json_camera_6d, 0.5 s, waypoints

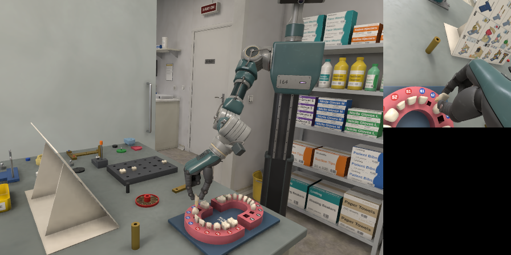R 15 201 719, -5 98 20, -99 -2 -13, 2, tips 15 34 124, 16 58 125, 7 45 62, -10 43 56, -22 42 51. Base. Camera 459, 4 -98 -21
{"arm": {"position": [0.015, 0.201, 0.719], "rotation": [0.123, 0.202, -0.972, -0.991, -0.024, -0.130], "gripper": 0.002, "thumb": [0.015, 0.034, 0.124], "index": [0.016, 0.058, 0.125], "middle": [0.007, 0.045, 0.062], "ring": [-0.010, 0.043, 0.056], "little": [-0.022, 0.042, 0.051]}, "base": [0.000, 0.000, 0.000]}

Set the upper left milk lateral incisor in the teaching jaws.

{"arm": {"position": [0.015, 0.209, 0.722], "rotation": [0.126, 0.198, -0.972, -0.991, -0.019, -0.132], "gripper": 0.000, "thumb": [0.016, 0.042, 0.122], "index": [0.018, 0.049, 0.123], "middle": [0.007, 0.045, 0.063], "ring": [-0.010, 0.043, 0.056], "little": [-0.021, 0.040, 0.052]}, "base": [0.000, 0.000, 0.000]}
